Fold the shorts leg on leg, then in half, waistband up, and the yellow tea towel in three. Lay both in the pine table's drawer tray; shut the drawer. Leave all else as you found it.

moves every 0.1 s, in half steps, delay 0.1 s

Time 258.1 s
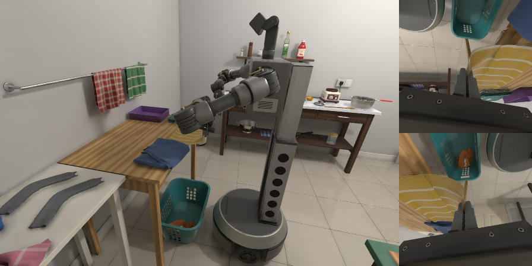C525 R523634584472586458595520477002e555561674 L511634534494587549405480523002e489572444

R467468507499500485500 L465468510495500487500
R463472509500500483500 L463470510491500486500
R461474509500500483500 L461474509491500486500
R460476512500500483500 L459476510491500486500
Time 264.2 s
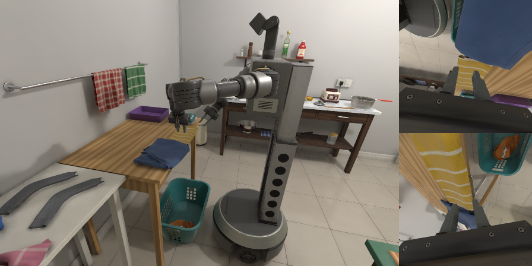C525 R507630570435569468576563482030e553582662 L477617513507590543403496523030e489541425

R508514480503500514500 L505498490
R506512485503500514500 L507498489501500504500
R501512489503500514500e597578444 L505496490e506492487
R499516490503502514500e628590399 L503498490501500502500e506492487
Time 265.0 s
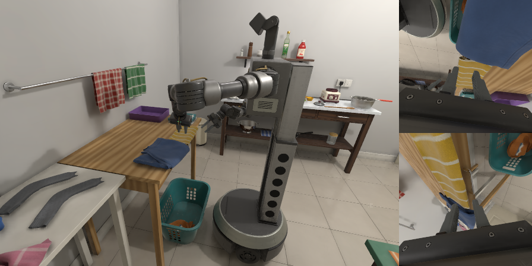C525 R510638562423556470562577486030e602623634 L479617508503589546403492523030e492541419

R502548461509500539500 L510496473504500507500
R495546468507500540500 L510496473503500508500
R490544476507500540500 L512496473503500508500
R483542481509500537500 L514496474504500507500
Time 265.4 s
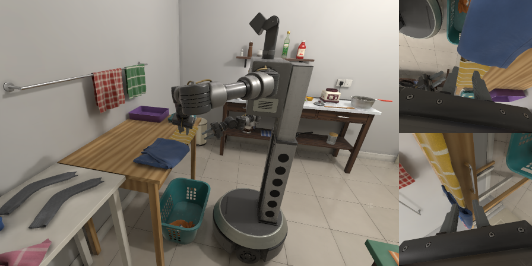C525 R510648555411536473540591490030e615627621 L481616503498587548404486523030e497541412

R478542484509500537500 L512496473504502507500
R468542488509500537500 L512496473504502507500
R461546492509500537500 L510496473504500507500
R456546496509500537500 L511498475504500507500
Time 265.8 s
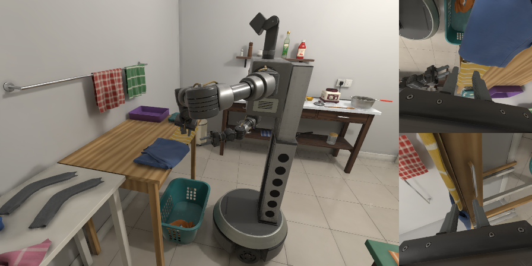C525 R505657552404513475515599496030e613629614 L484615497495586551405480523030e503542405

R451548500509500537500 L511498475504500507500
R454544501508500531500 L509498478504500505500
R461534503506500523500 L507498483502500506500
R476522504505500515500 L503500490
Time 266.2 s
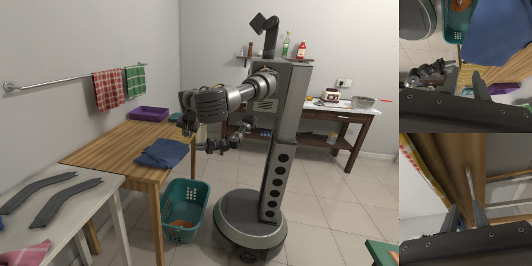C525 R496665552404491475491600502030e603632604 L486615492491584553406475522030e509542398

hold
L502500499
hold
hold
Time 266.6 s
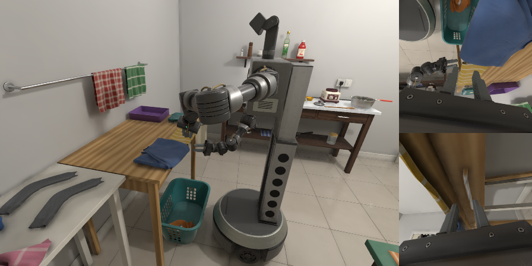C525 R493667552404487475486599503030e598632599 L486615491490584553406474522030e511543397

R490500497
R481500494
R469500490
R462500488
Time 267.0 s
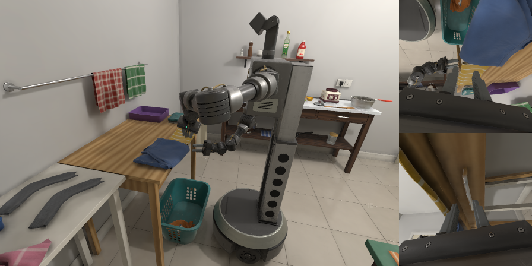C525 R491667551404487475486599503030e597632598 L486615491490584553406474522030e511543397

R457500485
R455500486
R455500486
R458500487
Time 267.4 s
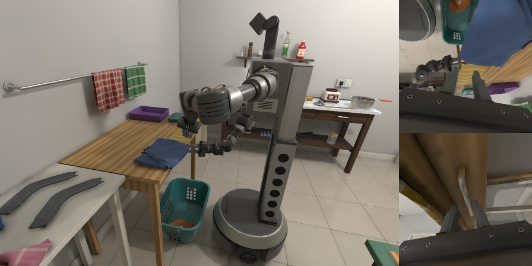C525 R482667548404487475486599503030e589631594 L486615491490584553406474522030e511543397

R467502490
R476500491
R488500496
hold
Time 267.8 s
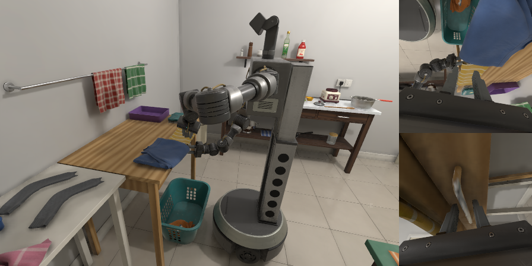C525 R476668546404487475486599503030e583630589 L486615491490584553406474522030e511543397

R499500503
hold
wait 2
R500500500500500500470
hold
